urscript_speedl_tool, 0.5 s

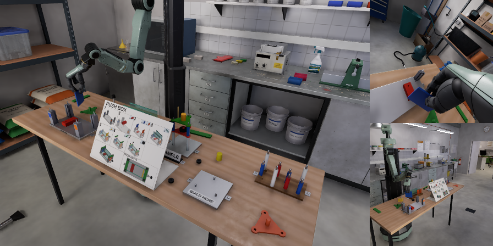R -621 524 1283, 0 100 0, -100 0 3, 1, tips 20 44 149, 31 64 150, 8 65 150, -13 51 68. Base. Camera 734, 1 49 87, 100 -2 0

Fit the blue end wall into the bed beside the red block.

speedl(in_tool([0.008, 0.175, -0.033, -0.01, 0.01, 0.70]), a=5)
rq_move(255)
set_thumb([0.000, 0.000, 0.000])
set_index([0.000, 0.000, 0.000])
set_middle([0.000, 0.000, 0.000])
set_ring([0.000, 0.000, 0.000])
set_base([0.000, 0.000, 0.000])
